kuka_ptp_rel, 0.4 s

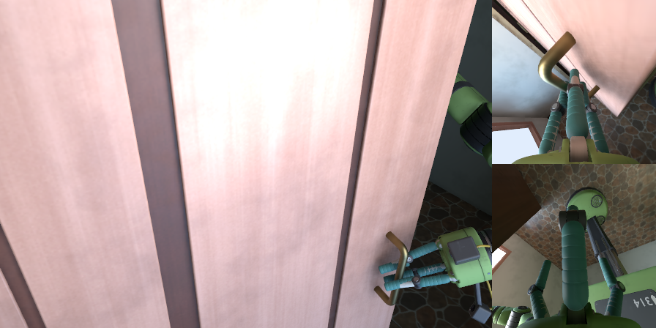R joints 107 14 -83 112 -70 93 -80, 334 17 1209, 0 0 -100, 0 -100 0, 102. L joints 0 68 17 52 128 -79 -87, 454 571 1093, 72 -54 -42, -60 -80 0, 19. Torso joints 861. Camera 922 849 1660, -46 -68 -56, -82 57 -2

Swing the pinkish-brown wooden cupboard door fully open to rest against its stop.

R: PTP_REL {A1 -0.03, A2 0.54, A3 0.10, A4 0.54, A5 0.03, A6 -0.05, A7 0.03}
L: PTP_REL {A1 -2.98, A2 -0.09, A3 2.33, A4 2.59, A5 0.26, A6 0.85, A7 0.82}
L: GRIP(0.0)
